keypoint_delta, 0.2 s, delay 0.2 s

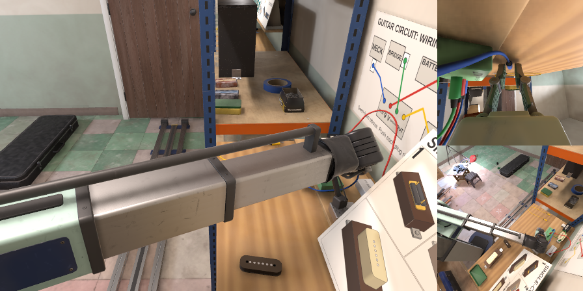R 200 487 640, -30 72 62, -90 0 -44, 18. Base. Camera 510, -1 53 85, 100 1 0

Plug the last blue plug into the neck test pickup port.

R500504500484500492516500508 B500500500
